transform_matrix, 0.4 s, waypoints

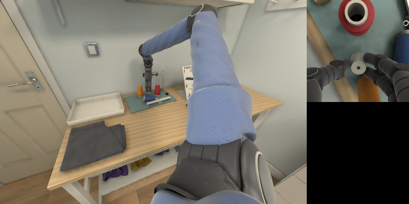R 722 -783 848, 0 -1 -100, -59 81 0, 21, tips 0 -23 176, 15 19 178, -15 20 178. Base. Head -52 33. Camera 111 -78 1324, 52 -65 -55, -78 -62 0
matrix: -0.808 -0.589 -0.002 0.722 -0.589 0.808 -0.006 -0.783 0.005 -0.003 -1.000 0.848; gripper: 0.021; thumb: 0.000 -0.023 0.176; index: 0.015 0.019 0.178; middle: -0.015 0.020 0.178
base: 0.000 0.000 0.000
head: -0.901 0.580

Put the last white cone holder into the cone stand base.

matrix: -0.808 -0.589 -0.001 0.650 -0.589 0.808 -0.007 -0.771 0.005 -0.005 -1.000 0.903; gripper: 0.006; thumb: 0.000 -0.013 0.173; index: 0.015 0.011 0.175; middle: -0.015 0.013 0.176
head: -0.898 0.580
